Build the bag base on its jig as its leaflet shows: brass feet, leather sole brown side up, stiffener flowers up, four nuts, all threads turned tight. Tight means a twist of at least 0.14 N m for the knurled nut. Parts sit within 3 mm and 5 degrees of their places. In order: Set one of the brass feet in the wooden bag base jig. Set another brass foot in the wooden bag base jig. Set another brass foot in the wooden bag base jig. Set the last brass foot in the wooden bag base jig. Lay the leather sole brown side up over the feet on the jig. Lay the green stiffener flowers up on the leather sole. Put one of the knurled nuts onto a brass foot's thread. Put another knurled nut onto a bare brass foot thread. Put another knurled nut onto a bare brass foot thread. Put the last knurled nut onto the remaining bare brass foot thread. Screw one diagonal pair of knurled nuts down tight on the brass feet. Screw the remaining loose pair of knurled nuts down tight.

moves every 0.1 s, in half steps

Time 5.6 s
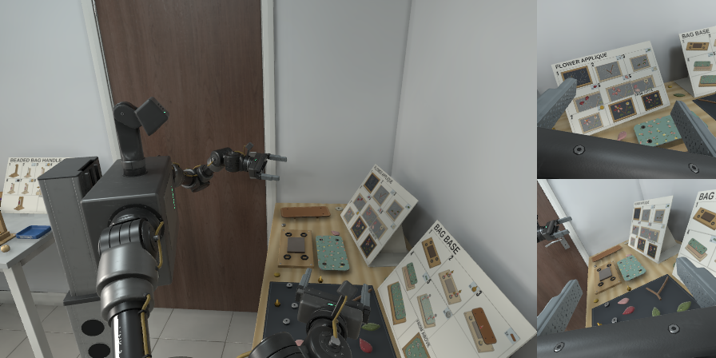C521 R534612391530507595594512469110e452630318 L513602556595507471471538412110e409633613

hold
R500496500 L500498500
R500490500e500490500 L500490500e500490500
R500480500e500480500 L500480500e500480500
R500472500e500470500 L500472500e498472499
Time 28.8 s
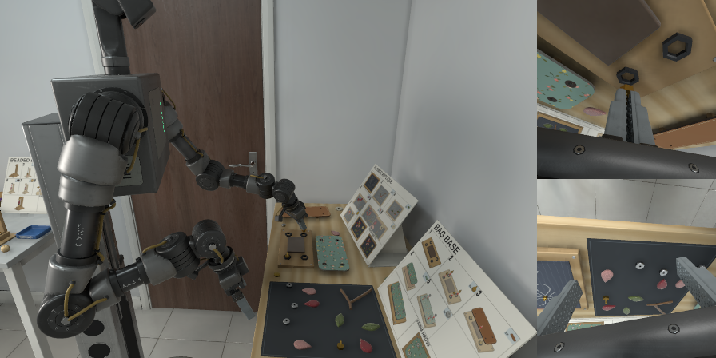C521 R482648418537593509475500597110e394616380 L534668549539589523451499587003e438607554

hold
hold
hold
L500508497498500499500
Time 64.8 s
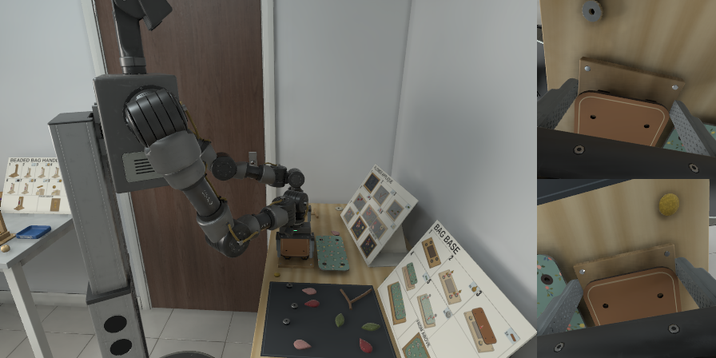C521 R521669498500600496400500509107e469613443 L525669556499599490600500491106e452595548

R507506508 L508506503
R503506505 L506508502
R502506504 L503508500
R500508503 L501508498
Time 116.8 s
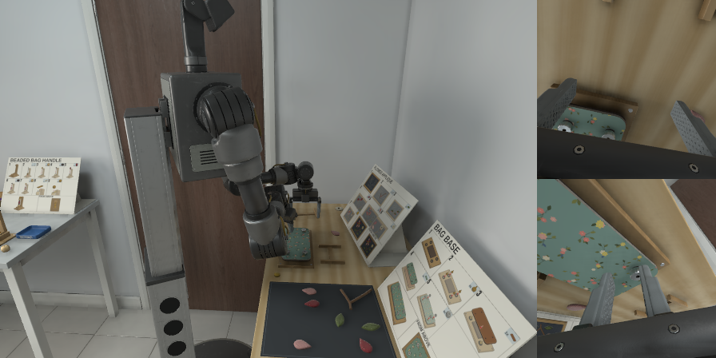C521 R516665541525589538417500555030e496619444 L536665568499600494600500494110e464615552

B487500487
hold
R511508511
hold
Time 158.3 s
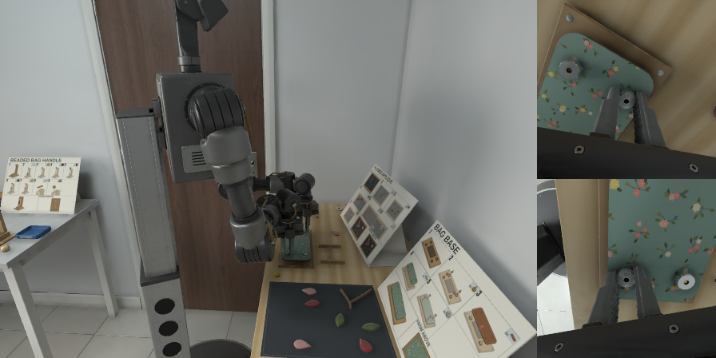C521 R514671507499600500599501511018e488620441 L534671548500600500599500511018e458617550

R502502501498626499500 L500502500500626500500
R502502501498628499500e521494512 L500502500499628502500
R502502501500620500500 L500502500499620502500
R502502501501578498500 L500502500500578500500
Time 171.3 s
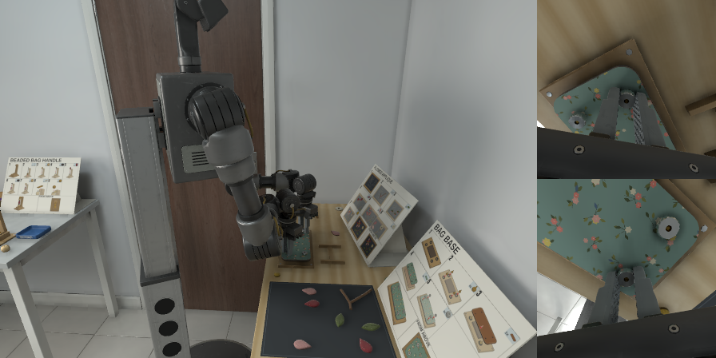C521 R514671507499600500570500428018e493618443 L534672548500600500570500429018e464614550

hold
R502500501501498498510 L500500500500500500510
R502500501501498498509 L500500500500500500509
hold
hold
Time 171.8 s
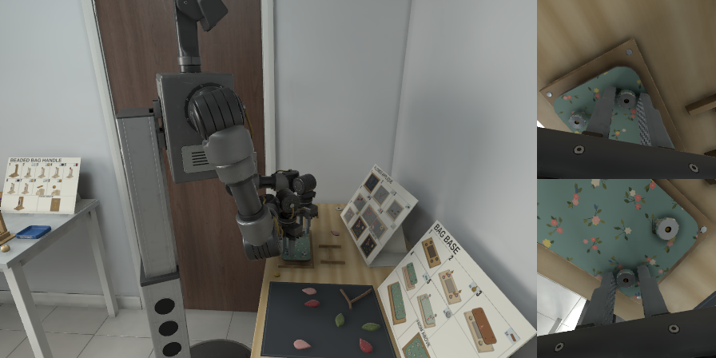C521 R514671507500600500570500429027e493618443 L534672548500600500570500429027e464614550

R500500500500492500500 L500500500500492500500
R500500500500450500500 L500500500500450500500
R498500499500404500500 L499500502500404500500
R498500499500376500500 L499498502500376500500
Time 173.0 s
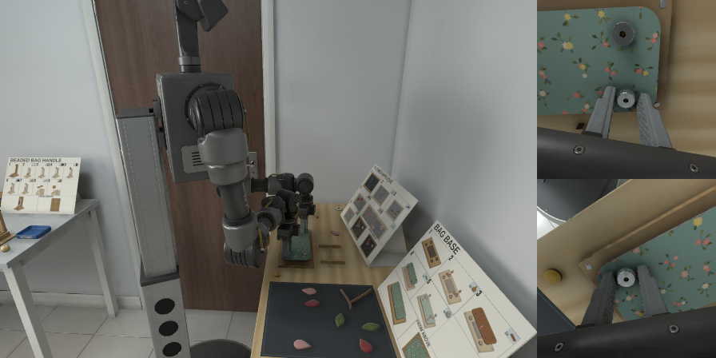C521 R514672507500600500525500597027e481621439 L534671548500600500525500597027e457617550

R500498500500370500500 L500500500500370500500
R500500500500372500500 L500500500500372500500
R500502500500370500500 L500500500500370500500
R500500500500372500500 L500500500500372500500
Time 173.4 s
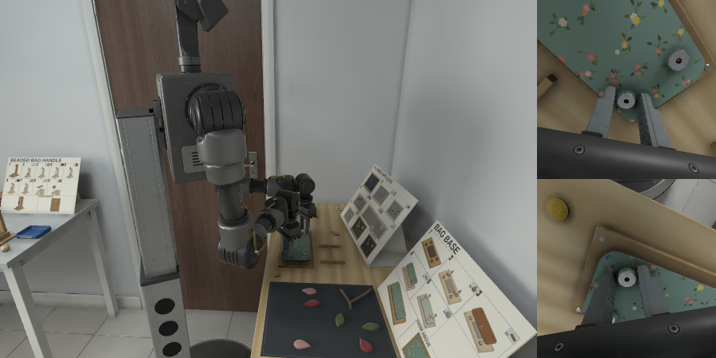C521 R514671507500600500440500580027e477621439 L534671548500600500440500580027e457617551

R500500500500370500500 L500498500500370500500
R500500500500370500500 L500500500500370500500
R500500500499372502500 L500500500500372500500
R500498500499370502500 L500500500500370500500
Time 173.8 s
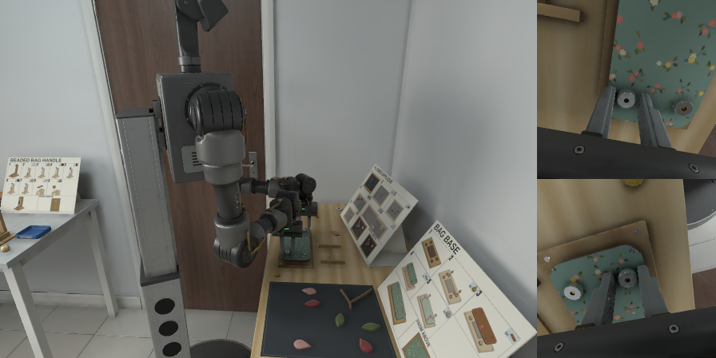C521 R514671507500600500400500503027e474621442 L534671548500600500400500503027e460616551

R500498500500370500500 L500500500500370500500
R500500500500370500500 L502498501502370501500
R500500500500378500473 L500500500502380501473
R500500500500420500500 L501500498500422500500
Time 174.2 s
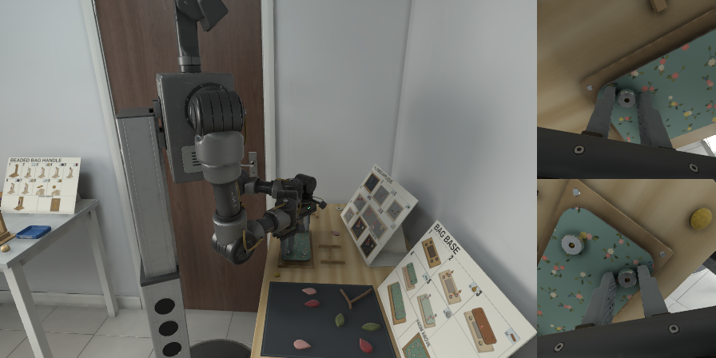C521 R514671508500600500427500431027e472621446 L534671548500600500427500431027e465614550

L498500499500468500500
hold
R499500502500508500500 L499500502500508500500
R499500502500550500500 L500500500500550500500
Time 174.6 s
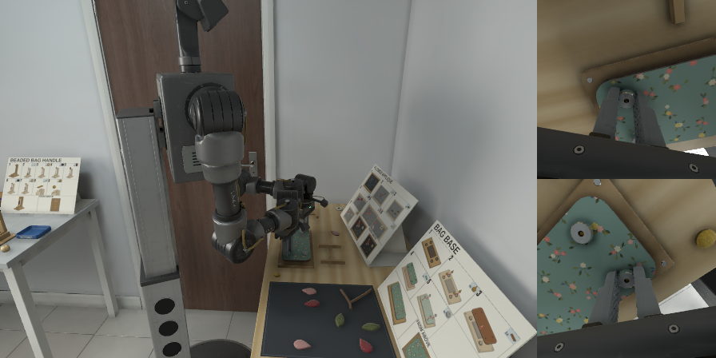C521 R514671507500600500445500417018e472621446 L534671548500600500445500417018e465614550

R500500500500596500500 L500500500500596500500
R500500500500624500500 L499500502500624500500
R500500500500630500500 L499500502500630500500
R500500500500628500500 L500500500500628500500
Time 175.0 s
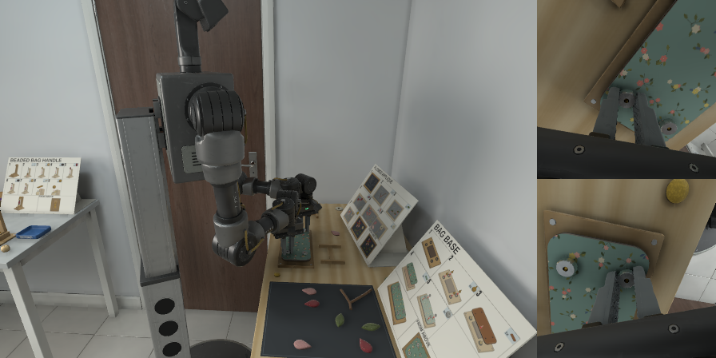C521 R514671507500600499403500477018e474621443 L534671548500600500403500477018e461616551

R502500501501628498500 L500500500500630500500
R502500501501630498500 L499500502500630500500
R502500501501628498500 L499500502500628500500
R502500501500630500500 L499500502500628500500
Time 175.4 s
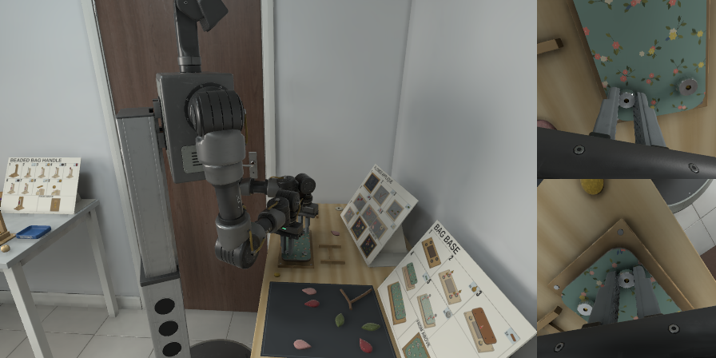C521 R514671507500600500421500562018e476621440 L534671548500600500421500562018e457617551

R502500501500630500500 L500500500502630501500
R502500501501630498500 L500500500502630501500
R503500500500628497500 L500500500500628500500
R503500500501628498500 L499500502500628500500
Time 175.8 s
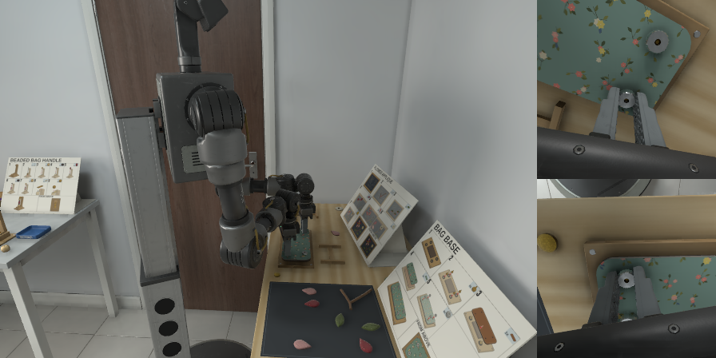C521 R514671507500600500499500600018e480621439 L534671548500600500499500600018e456617550

R503500500500630500500 L500500500500628500500
R503500500498630499500 L500500500502630501500
R503500500498628499500 L500500500502628501500
R503500500498628499500 L500500500500628500500
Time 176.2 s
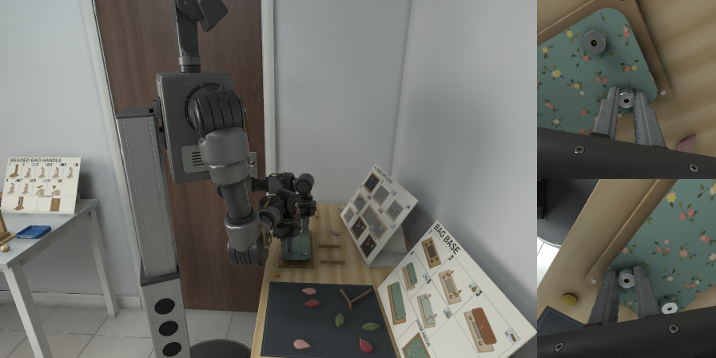C521 R514671508500600500577500564018e484621439 L534671548500600500577500563018e458617550

R501500498500632500500 L500500500500630500500
R501500498498628499500 L500500500500628500500
R501500498498630499500 L500500500500630500500
R501500498498628499500 L500500500500628500500
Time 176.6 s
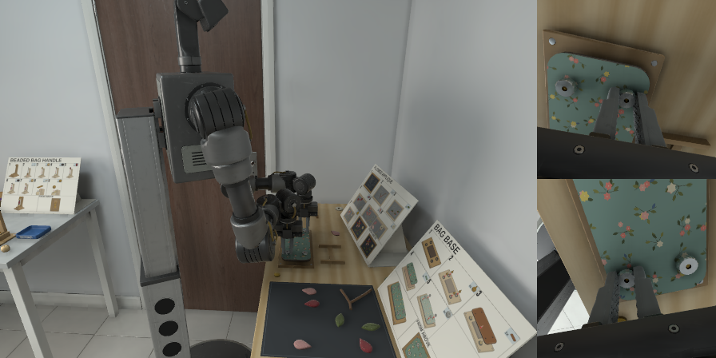C521 R514671508500600500598500479018e489620441 L534671548500600500598500478018e461616550

R501500498498620499500 L500500500500620500500
R501500498498580499500 L500500500500580500500
R501500498500534500500
L500500500500506500500
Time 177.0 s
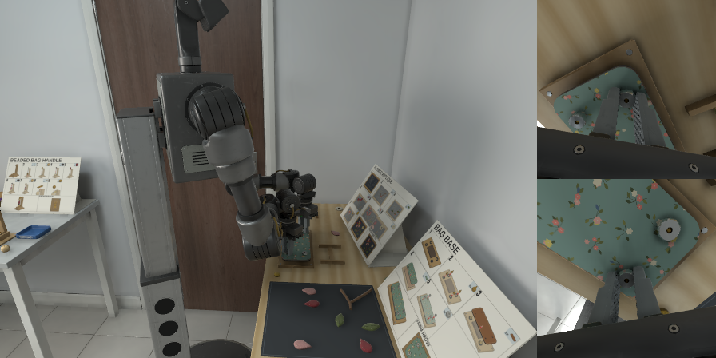C521 R514671508500600500570500429018e493619443 L534671548500600500570500429018e464614550

hold
hold
R498500499497498500510 L500500500500498500510
R498500499498498499509 L500500500500498500509
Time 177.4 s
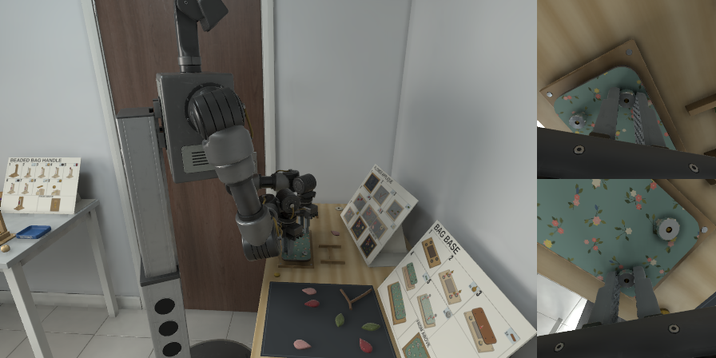C521 R514671508500600500570500428018e493619443 L534671548500600500570500429018e464614550

hold
R501500498500500500500
hold
hold
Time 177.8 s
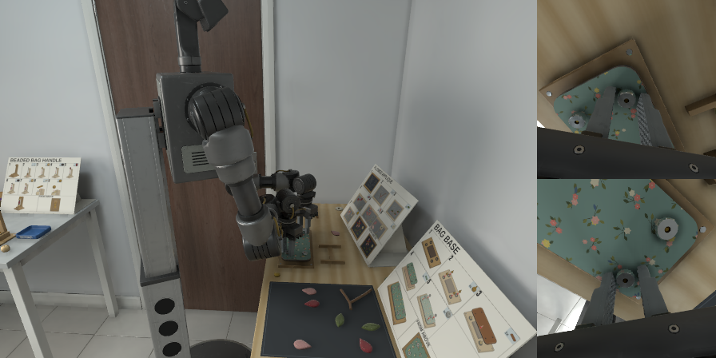C521 R514671507500600500570500428027e493618443 L534671548500600500570500429027e464614550

R499500502500472500500 L500500500500474500500
R499500502500424500500 L500500500500426500500
R498500499500386500500 L498500499500388500500
R498500499500374500500 L498498499500374500500
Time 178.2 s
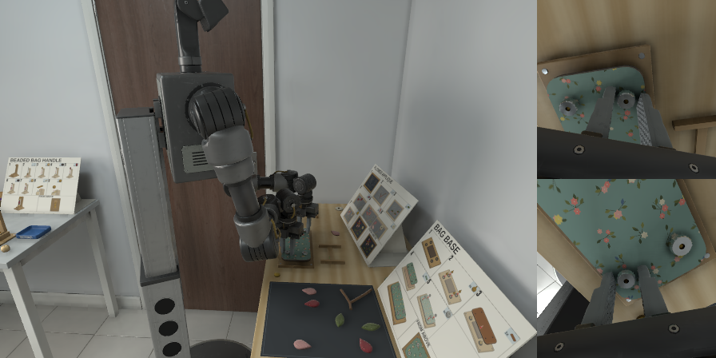C521 R514672508500600500593500465027e490619442 L534672548500600500593500464027e462615550

R500500500500370500500 L500498500500370500500
R500500500500372500500 L500500500500372500500
R500500500502370501500 L500502500502370501500
R500500500502372501500 L500500500502370501500
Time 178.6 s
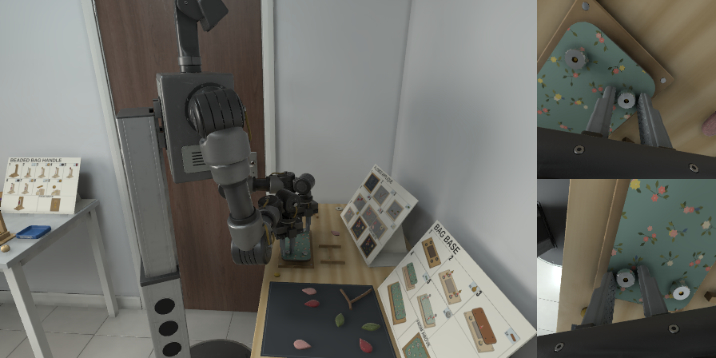C521 R514672507500600500586500551027e485621439 L534672548500600500586500551027e458617549

R500498500500372500500 L500498500500372500500
R500498500500372500500 L500500500501374498500
R500500500500370500500 L500500500501372498500
R500500500500370500500 L500500500500370500500
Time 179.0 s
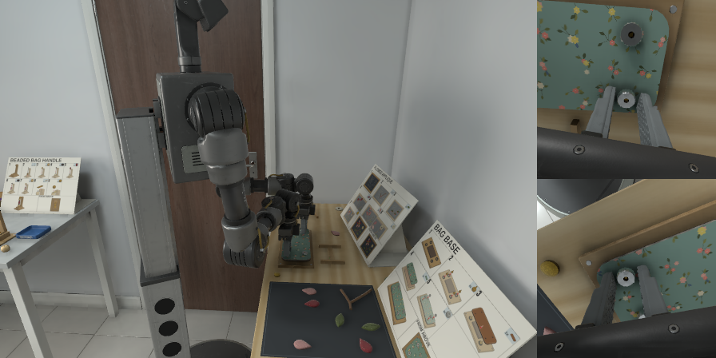C521 R514671507500600500513500599027e480621439 L534671548500600500514500599027e457617550

R500500500500372500500 L500500500500372500500
R500500500500370500500 L500500500500370500500
R500500500500372500500 L500500500500370500500
R500500500500370500500 L499500502500370500500
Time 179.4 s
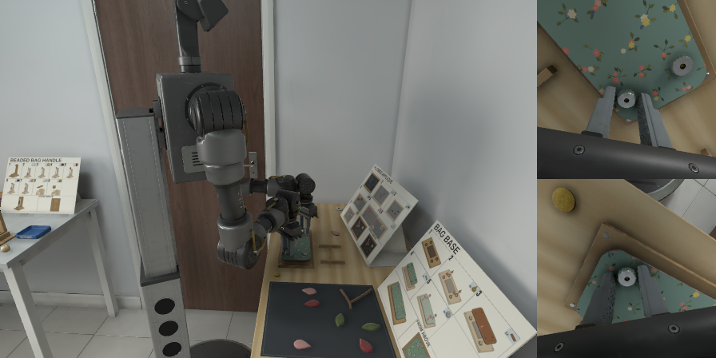C521 R514671507500600500431500572027e477621439 L534671548500600500431500572027e457617551

R497500500499372502500 L500500500500372500500
R500500500499370502500 L500498500500372500500
R500498500500372500500 L500498500500372500500
R500498500500372500500 L500500500500372500500
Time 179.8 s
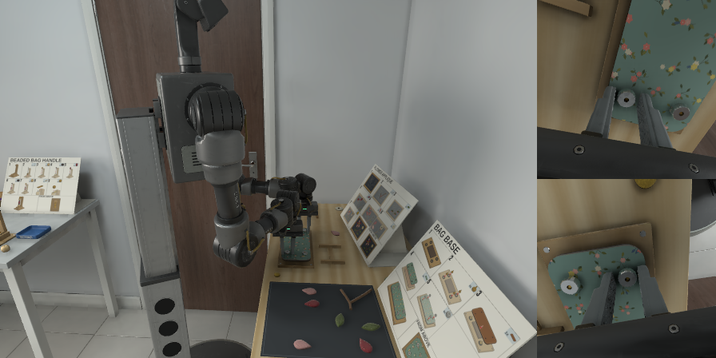C521 R514671508500600500400500491027e474621442 L534671548500600500400500491027e460616551

R500500500500372500500 L500500500500372500500
R500500500500372500500 L500500500502372501500
R500500500500400500473 L500500500502398501473
R500500500500446500500 L501498498500446500500
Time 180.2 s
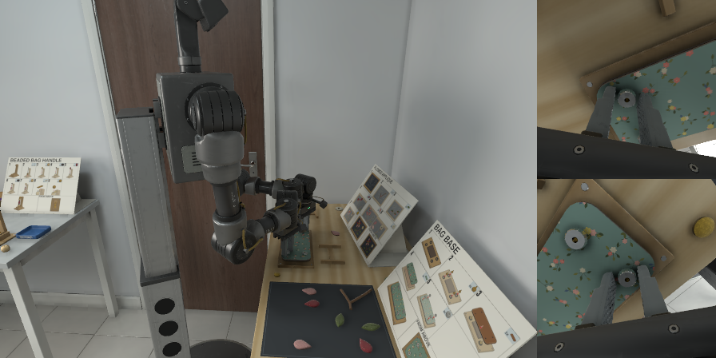C521 R514671508500600500440500420027e472621446 L534671549500600500440500420027e465614550

hold
hold
hold
hold
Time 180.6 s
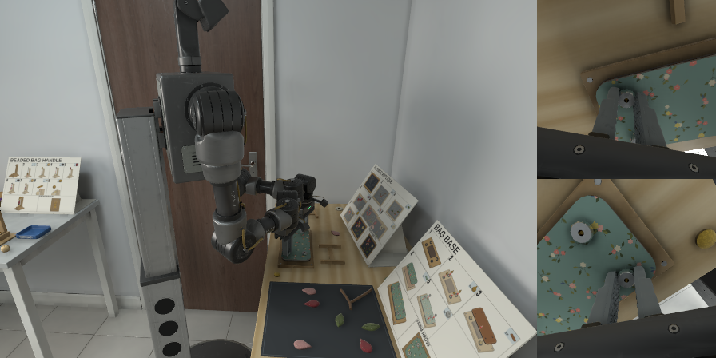C521 R514671508500600500446500416019e472620447 L534671548500600500446500416018e465614550

R500500500500528500500 L500500500500528500500
R500500500500574500500 L500500500500576500500
R500500500500612500500 L499500502500612500500
R500500500500628500500 L499500502500626500500
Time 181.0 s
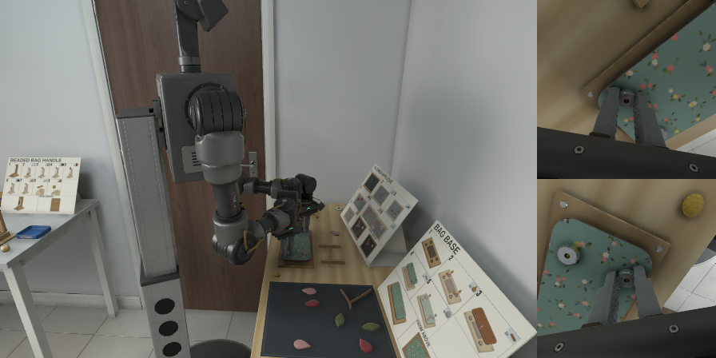C521 R514671507500600500410500456019e473621444 L534671548500600500410500455018e463615550

R500500500500630500500 L499500502500628500500
R500500500500630500500 L499500502500630500500
R500500500500628500500 L499500502500630500500
R502500501500628500500 L499500502500630500500
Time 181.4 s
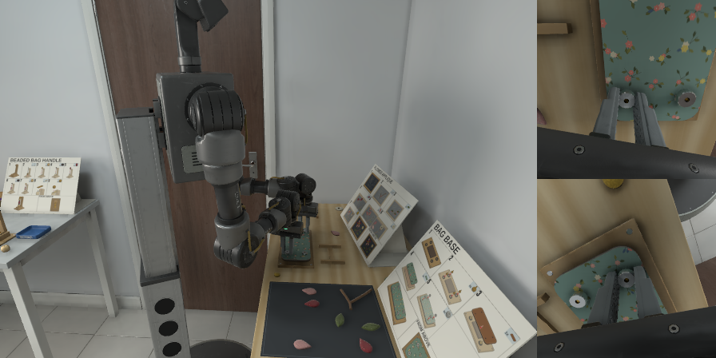C521 R514671507500600500406500533019e475621441 L534671548500600500405500532018e459617551

R502500501500628500500 L499500502500630500500
R500500500500630500500 L499500502500630500500
R500500500500628497500 L500500500500628500500
R500500500498628499500 L500500500500630500500
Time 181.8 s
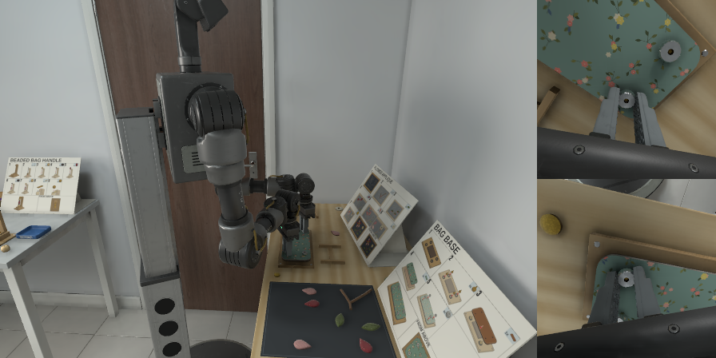C521 R514671507500600500477500597018e478621439 L534671548500600500476500597018e456617550

R502500501500630500500 L500500500500632500500
R502500501500630500500 L500500500500630500500
R502500501501628498500 L500500500500628500500
R502500501501628498500 L500500500500628500500
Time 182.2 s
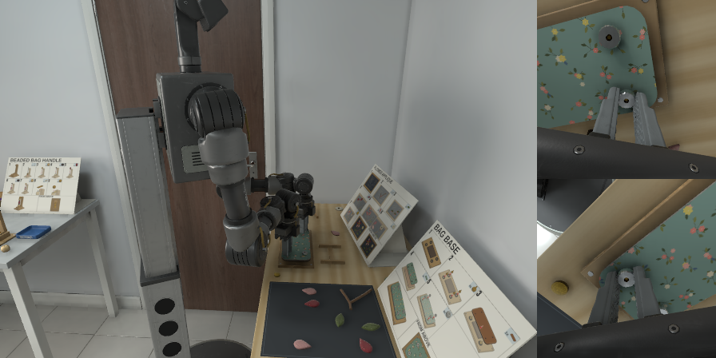C521 R514671507499600500562500579018e482621439 L534671548500600500562500579018e457617550

R503500500501630498500 L500500500500630500500
R503500500498628499500 L500500500500628500500
R503500500498630499500 L500500500500630500500
R501500498498630499500 L500500500500630500500
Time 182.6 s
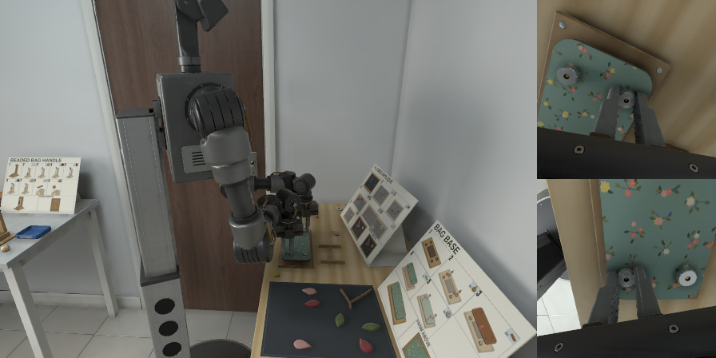C521 R514671508499600500600501501018e487620440 L534671548500600500600500500018e460616549

R501500498501630498500 L500500500500628500500
R501500498498630499500 L500500500500628500500
R501500498498602499500 L500500500500602500500
R500500500498554499500 L500500500500554500500
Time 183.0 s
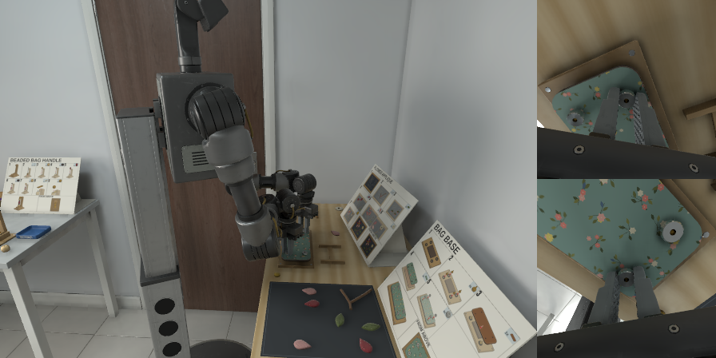C521 R514671508500600500575500434018e492619443 L534671548500600500575500434018e464614550

hold
hold
hold
R501500498500500500510 L500500500500500500510
R501500498500500500509 L500500500500500500509
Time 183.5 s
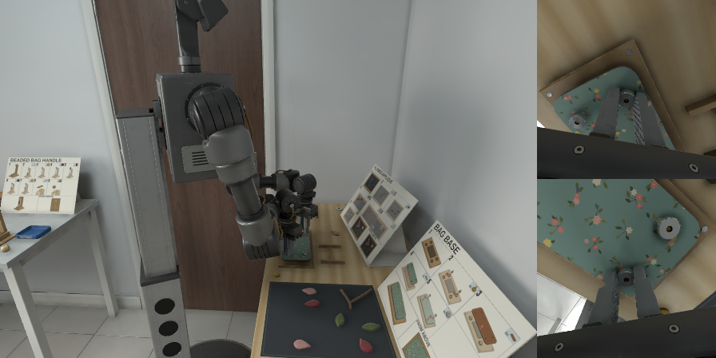C521 R514671508500600500570500429018e493619443 L534671548500600500570500429018e465614550

hold
R500500500
R500500500500474500500 L500500500500474500500
R499500502500428500500 L500500500500428500500
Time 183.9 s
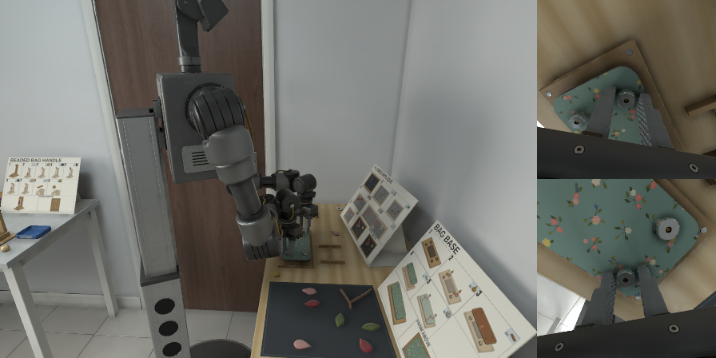C521 R514672507500600500573500432027e492619443 L534672548500600500574500432027e464614550

R500500500500392500500 L497500500500392500500
R498500499500378500500 L498498499500380500500
R500498500500376500500 L498498499500378500500
R500498500500378500500 L501498498500378500500
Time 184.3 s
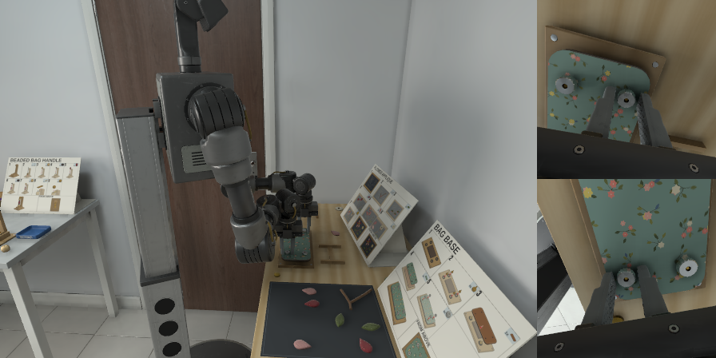C521 R514671507500600500600500495027e488620440 L534671548500600500600500494027e460616549

R500500500500378500500 L500500500502376501500
R500500500502376501500 L502500501502376501500
R500500500502378501500 L500500500501378498500
R500500500500378500500 L500500500501378498500
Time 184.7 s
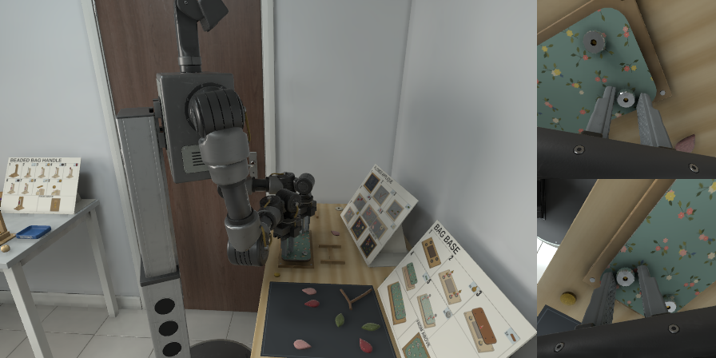C521 R514671507500600500562500579027e483621439 L534671548500600500561500579027e457617550

R500498500500376500500 L497500500500376500500
R500498500500376500500 L500500500500376500500
R500500500500376500500 L500500500500378500500
R499500502500376500500 L500498500500376500500
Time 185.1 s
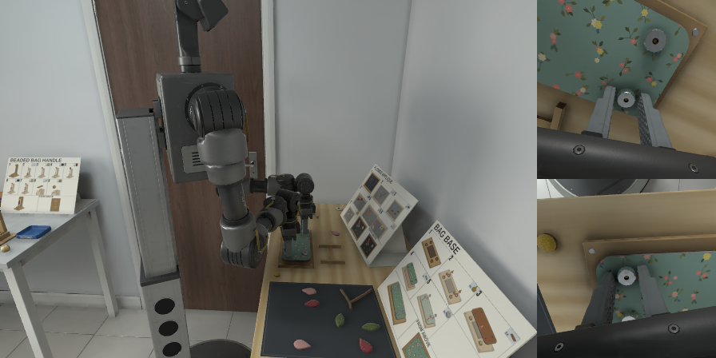C521 R514671507500600500491500600027e479621439 L534671548500600500491500600027e457617550

R500500500500378500500 L498498499500378500500
R500498500500376500500 L500498500500376500500
R500500500500378500500 L500500500500378500500
R500500500499376502500 L500500500500376500500
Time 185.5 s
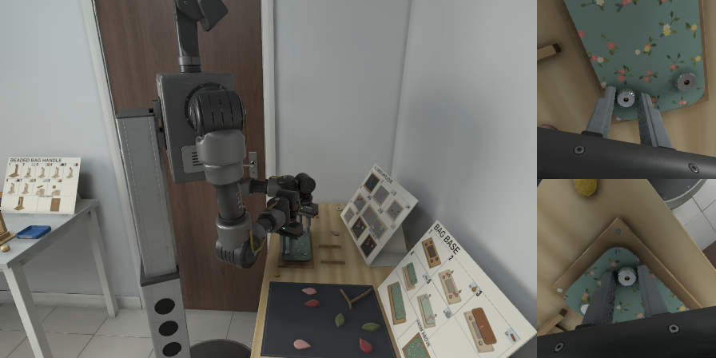C521 R514671507500600500419500559027e476621440 L534671548500600500419500559027e458617551

R500500500499376502500 L500500500502376501500
R500498500500376500500 L502498501502376501500
R500498500500376500500 L500500500500376500500
R500500497500378500500 L500498500501378498500
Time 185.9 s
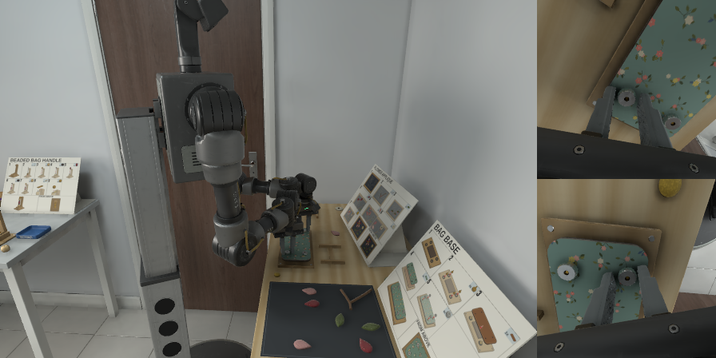C521 R514671508500600500406500466027e473621443 L534671548500600500406500466027e461616551

R498500499500404500473 L500500500500404500473
R500500500500448500500 L500498500500448500500
L500500500
hold
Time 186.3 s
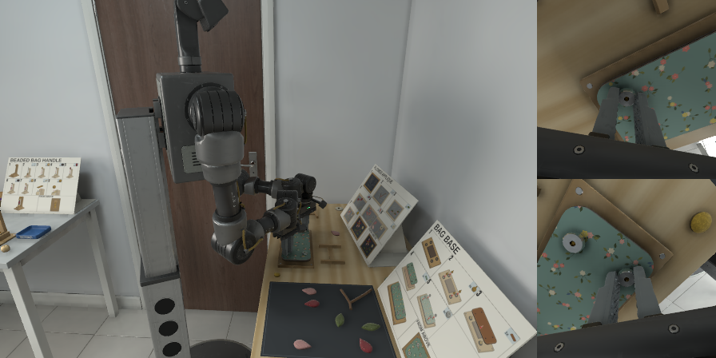C521 R514671507500600500430500429018e472621446 L534671548500600500430500429018e464615551

hold
hold
R500500500500488500500 L500500500500488500500
R500500500500466500500 L500500500500466500500
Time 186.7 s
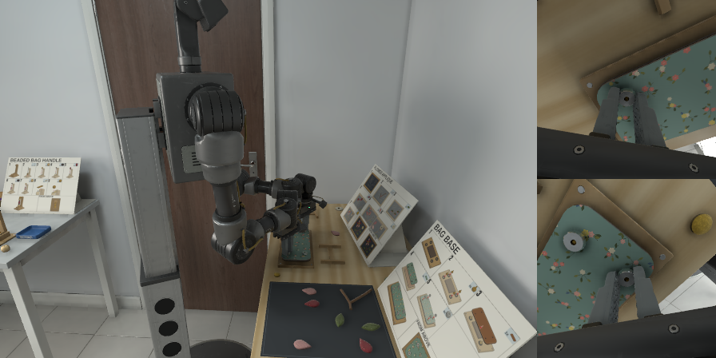C521 R514671507500600500434500425018e472621446 L534671548500600500434500425018e464614551

R500502500500460500500 L500502500500460500500
R500506500500474500500 L500506500
R500508500500516500500 L500508500502516501500
R500508500500568500500 L500508500500568500500
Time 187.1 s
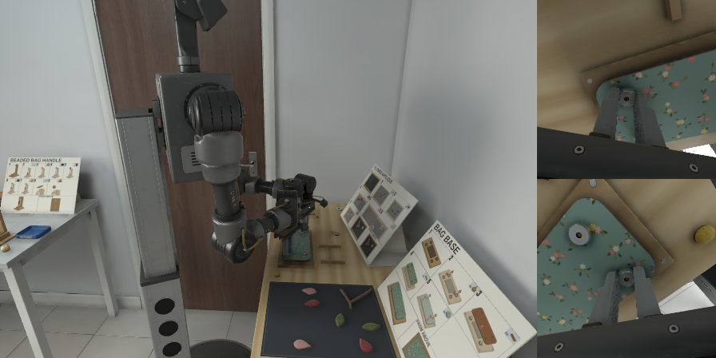C521 R514671507500600500438500422018e472620446 L534671548500600501438500422018e465614550

R500508500500606500500 L500508500500606500500
R500508500500622500500 L500508500500622500500
R500508500500622500500 L500508500499622502500
R500508500502622501500 L500508500499622502500
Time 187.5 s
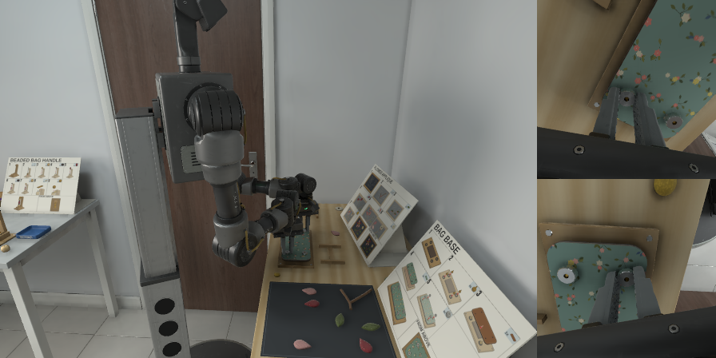C521 R514671507500600500400500491018e474621443 L534671548500600500400500491018e461616551

R502508501500624500500 L500508500500622500500
R502508501500622500500 L500508500500622500500
R502508501500622500500 L499508502500624500500
R502508501500622500500 L499508502499624502500
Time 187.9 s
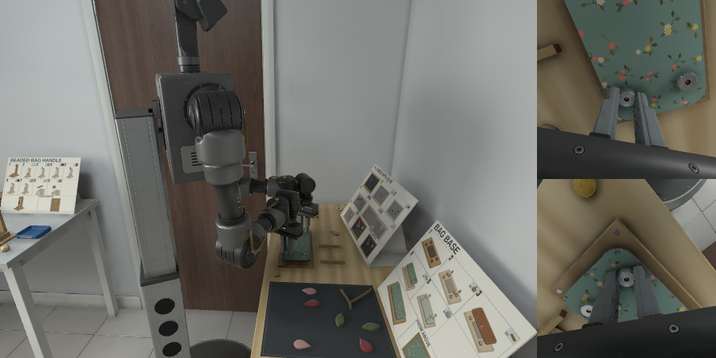C521 R514671507500600500419500559018e476621440 L534671548501600500419500559018e458617551

R503508500500624500500 L497508500502624501500
R503508500500624500500 L497508500502624501500
R503508500501622498500 L497508500502622501500
R503508500500622500500 L499508502500622503500
